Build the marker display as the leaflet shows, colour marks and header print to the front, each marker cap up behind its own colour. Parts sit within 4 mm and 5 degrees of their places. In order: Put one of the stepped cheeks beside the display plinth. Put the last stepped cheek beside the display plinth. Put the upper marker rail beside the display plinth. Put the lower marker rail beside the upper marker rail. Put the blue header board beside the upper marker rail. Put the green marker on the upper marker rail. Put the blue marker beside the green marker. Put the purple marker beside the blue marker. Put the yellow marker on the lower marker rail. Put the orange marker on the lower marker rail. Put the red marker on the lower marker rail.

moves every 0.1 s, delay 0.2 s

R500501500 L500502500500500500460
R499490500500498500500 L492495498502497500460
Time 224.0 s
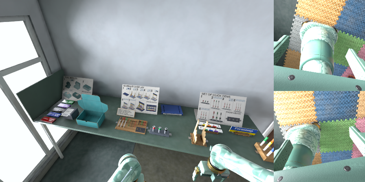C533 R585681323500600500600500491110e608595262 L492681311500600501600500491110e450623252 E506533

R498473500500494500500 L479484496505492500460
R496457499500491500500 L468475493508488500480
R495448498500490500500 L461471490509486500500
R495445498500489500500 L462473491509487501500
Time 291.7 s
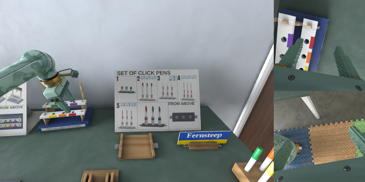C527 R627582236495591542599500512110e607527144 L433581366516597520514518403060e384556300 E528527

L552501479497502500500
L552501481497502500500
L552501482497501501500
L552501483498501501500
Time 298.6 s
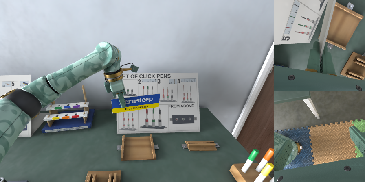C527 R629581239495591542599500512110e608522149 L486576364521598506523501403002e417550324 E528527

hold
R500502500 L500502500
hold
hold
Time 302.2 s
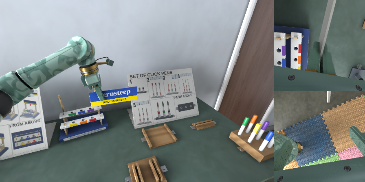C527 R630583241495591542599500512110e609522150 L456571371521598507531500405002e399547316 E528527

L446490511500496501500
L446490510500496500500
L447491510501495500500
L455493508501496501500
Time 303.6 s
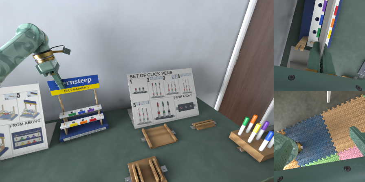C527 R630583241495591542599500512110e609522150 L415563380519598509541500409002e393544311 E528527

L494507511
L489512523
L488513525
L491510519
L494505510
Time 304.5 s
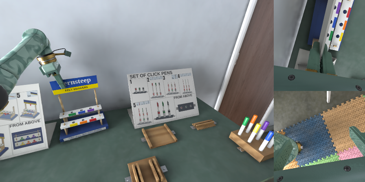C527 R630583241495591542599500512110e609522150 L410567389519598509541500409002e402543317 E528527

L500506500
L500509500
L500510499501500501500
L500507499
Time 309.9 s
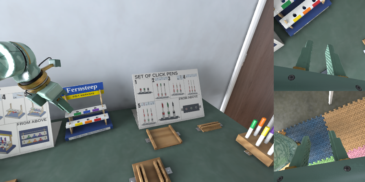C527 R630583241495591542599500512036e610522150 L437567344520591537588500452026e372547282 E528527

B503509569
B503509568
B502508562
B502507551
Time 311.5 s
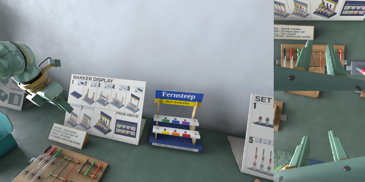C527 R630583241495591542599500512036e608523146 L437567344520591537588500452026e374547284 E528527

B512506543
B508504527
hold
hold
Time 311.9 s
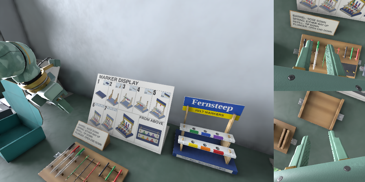C527 R630583241495591542599500512036e610522150 L437567344520591537588500452026e372547282 E529527

hold
hold
hold
hold
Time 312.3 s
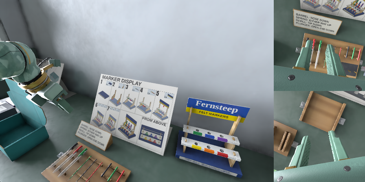C527 R630583241495591542599500512036e610522150 L437567344520591537588500452026e372547282 E528527

hold
E496500
E479503
E450508
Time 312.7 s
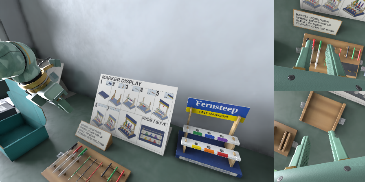C527 R630583242495591542599500513036e610522151 L436567343520591537588500453026e372547281 E528527

E415514
E384518
E363522
E354523
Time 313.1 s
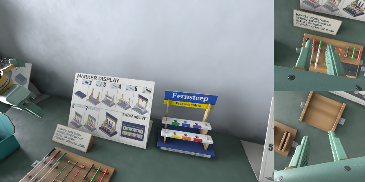C530 R616581286481591538589500546036e629521194 L400566315506591542599500486026e361545234 E508530

E359523
E377520
E406515
E443509
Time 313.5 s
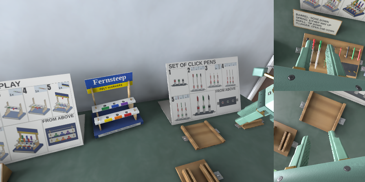C535 R571580337465591523554500584036e628519264 L369564254484591539593500537026e375543165 E478535

hold
hold
hold
hold
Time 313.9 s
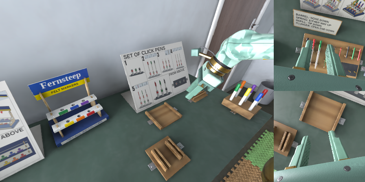C537 R548579349461591516537500593036e619519288 L367563228477591535584500555026e390543142 E467537

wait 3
R504500503500502500500
R515498512501506499500e503502496
R530494524502513499500e506507493
R546491534502519499500e507511493
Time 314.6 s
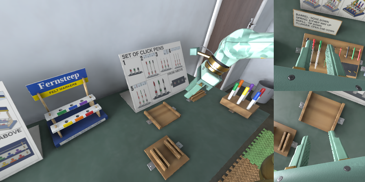C537 R551578352462591517540499592036e619519288 L367563228477591535584500555026e390543142 E467537

R562491539502525498500e508514492
R574492539501530498500e509518492
R583495534500533499500e508521494
R586500526498534499500e507521495
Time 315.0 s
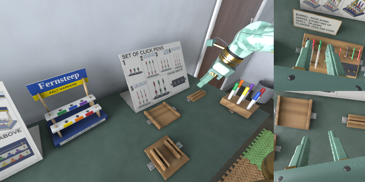C537 R574574367472591531568496574036e622526285 L367563228477591535584500555026e390543142 E467537

R584505517497533499500e505521498
R575508509496530499500e503518501
R563510502495526500500e502517501
R547509498496520500500e501512502
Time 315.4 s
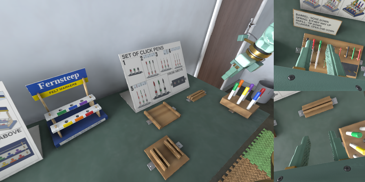C537 R611575375489593536595499532036e625534284 L367563228477591536584500555026e390543142 E467537

R531508497497513499500e500507502
R515505498498507499500e499503503
hold
hold
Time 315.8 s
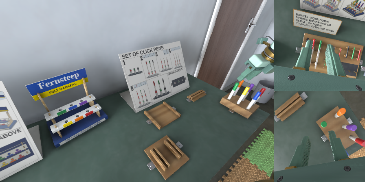C537 R622577375494594533599500517036e625538285 L367563228477591535584500555026e390543142 E467537

hold
R501503501501500500497
R502514508
R503525516
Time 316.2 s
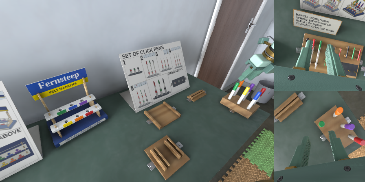C537 R622577375494594534599500516033e625538285 L367563228477591535584500555026e390543142 E467537

R502532517
R502533513
R501530507
R500524504
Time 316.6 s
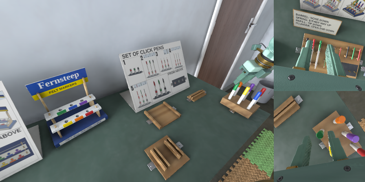C537 R623588381494594534599500516033e623540290 L367563228477591535584500555026e390543141 E467537

R500517502
R500510500
hold
hold
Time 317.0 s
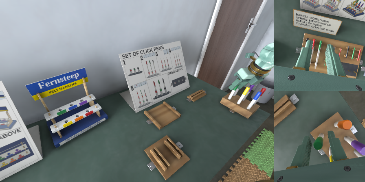C537 R623596382494594534599500516033e622541291 L367563228477591535584500555026e390543142 E467537

R500501500500501500500
R500502500500501500467
hold
hold
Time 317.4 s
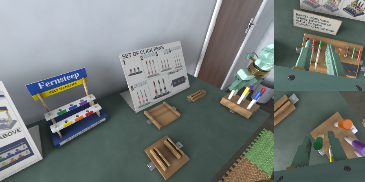C537 R623596382495594534599500515013e622541291 L367563228477591535584500555026e390543142 E467537

hold
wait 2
R500488500
R500475500
R497466499
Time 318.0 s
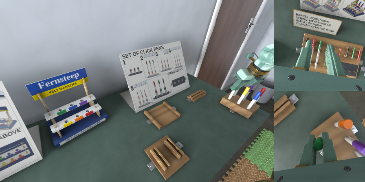C537 R623594382495594534599500515013e622541291 L367563228477591535584500555026e390543142 E467537

R491464497500499500500
R476468494500498500500
R460474491500497500500e501499498
R450482489500495500500
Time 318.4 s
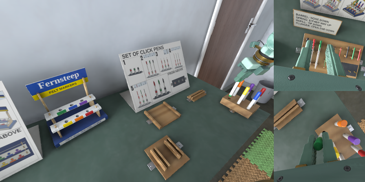C537 R616578381494594534599500517013e623539290 L367563228477591535583500555026e390543142 E467537

R446487489500495501500
R445494489499495501500
R444497488500495501500
R444499488500495500500
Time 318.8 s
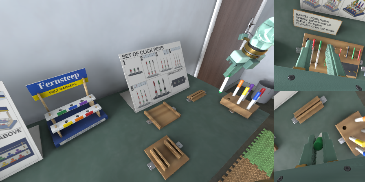C537 R597573377493594534597500522013e623539291 L367563228477591535583500555026e390543142 E467537

R444499487500495500500
R443500488499495501500
R444500488499495501500
R444500488499495501500
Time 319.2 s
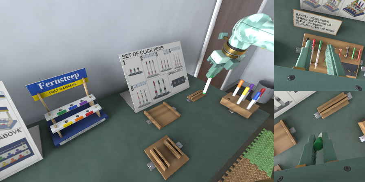C537 R571571371490594533595499530013e620539296 L367563228477591535583500555026e390543142 E467537

R444499487500495500500
R445500487500495500500
R445500488500496501500e472511534
R445499488500496501500e467508534
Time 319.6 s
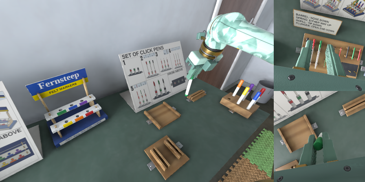C537 R548571366488594532593499536013e612544307 L367563228477591535583500555026e390543142 E467537

R445498488500495500500e465507533
R446500488500495500500e460504532
R446500488500495500500
R445499488500495501500
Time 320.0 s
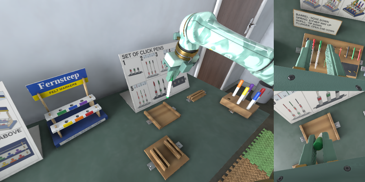C537 R525570361486594532591499542013e598548321 L367563228477591535583500555026e390543142 E467537

R445499488500495501500
R446499488500496500500
R446498488500496500500
R445498487501495501500
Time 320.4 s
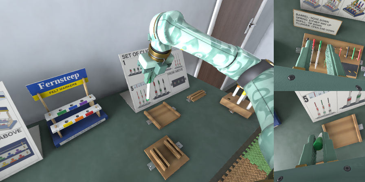C537 R504569356484594530588499547013e579548331 L367563228477591535583500555026e390543142 E467537

R445498487501495501500
R446499488500495501500e448494507
R446499488500495501500e447494504
R446499488500495501500e447493500
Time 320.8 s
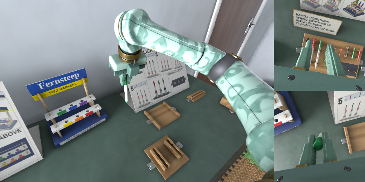C537 R481568351482594529585499553013e558546335 L367563228477591535583500555026e390543142 E467537

R445499488501496501500e447492496
R445498488501496501500e447492492
R446499487500495501500e448493489
R446499488500495501500e448493485
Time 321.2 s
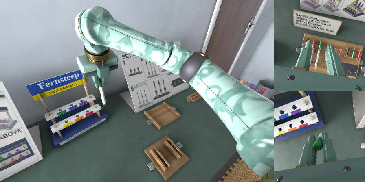C537 R456566345481594528581499559013e536545334 L367563228477591535583500555026e390543142 E467537

R446499488500495501500e448493480
R445498488501495501500
R447498488501495501500
R455499491501496501500
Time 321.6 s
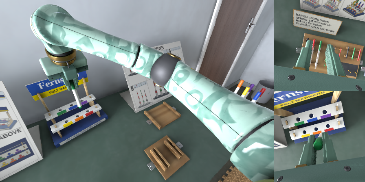C537 R435566341479594526577499564013e514544326 L367563228477591535583500555026e390543142 E467537

R466500493
R481501497
R494501500500499502500
R500501501500499501500
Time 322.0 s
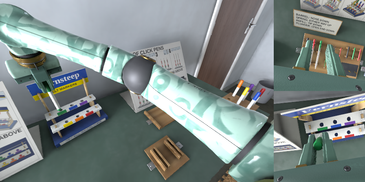C537 R421565337478594526575499566013e500541316 L367564228477591535583500555026e390543142 E467537

R502501501
hold
R501501501
R499505507
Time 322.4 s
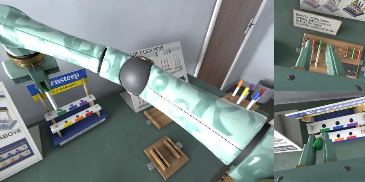C537 R420565337477594526574499567013e501542316 L367563228477591535584500555026e390543142 E467537

R496508514500501500500
R495509515
R496507513500501501500
R499505508500501501500
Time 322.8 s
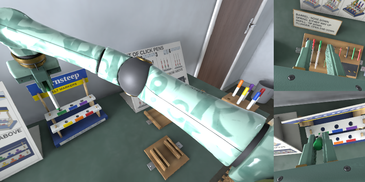C537 R419568342478594526575499566013e499542314 L367563228477591535583500555026e390543142 E467537

hold
hold
hold
hold
R500505499
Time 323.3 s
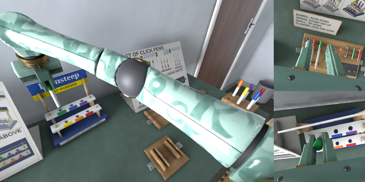C537 R418569344477594526575500566013e498542314 L367563228477591535584500555026e390543142 E467537

R500509499
R500512499
R501512499
R501508500
hold
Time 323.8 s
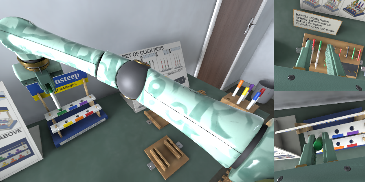C537 R418572343477594526575500566013e499544315 L367563228477591535584500555026e390543142 E467537

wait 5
R501500500
hold
hold
hold
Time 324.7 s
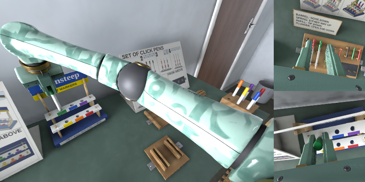C537 R418573344477594526575500566013e499545315 L367563228477591535584500555026e390543142 E467537

R501515499
R501529499
R500537499
R500536499
R501529499
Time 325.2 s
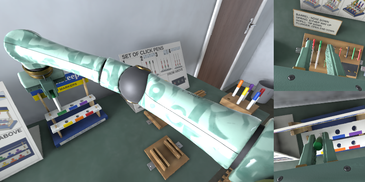C537 R418581344477594526575500566013e500551316 L367563228477591535584500555026e390543142 E467537

R501519499
R500509500
hold
hold
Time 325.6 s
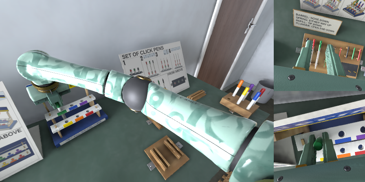C537 R418591343477594526575500566013e501556316 L367563228477591535584500555026e390543142 E467537

hold
R501501500500500500517
hold
hold
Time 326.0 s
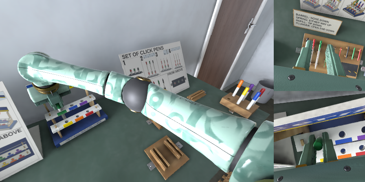C537 R418591343477594526575500566029e501556316 L367563228477591535584500555026e390543142 E467537

hold
hold
hold
hold
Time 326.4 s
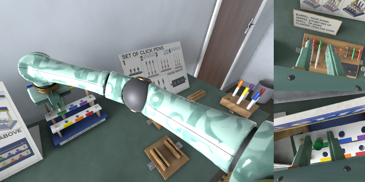C537 R418591343477594526575500566030e501556316 L367563228477591535584500555026e390543142 E467537

R503486497
R507471494
R514463493500501500500
R522466495500501500506
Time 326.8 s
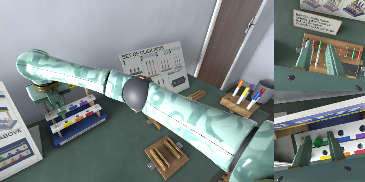C537 R420585342477594526576500566030e502553317 L367563228477591535584500555026e390543142 E467537

R537478500500503500500
R550490503499504500500
R558499504499504499500
R559502503499504499500
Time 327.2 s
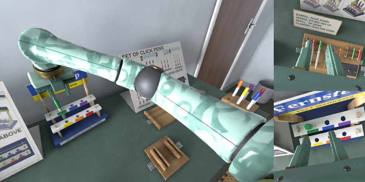C537 R434575342477594527578501563036e514551326 L367564228477591536584500555026e390543142 E467537

R559503503499505499500
R559503504499505499500
R559503504499504499500
R559504503499504499500
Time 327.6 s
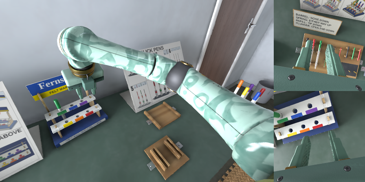C537 R461575344479593529582501557036e537552334 L367563228477591536584500555026e390543142 E467537

R558504503499505499500
R558504503499505499500e553494498
R559503503499504499500e553496494
R559503503499504499500
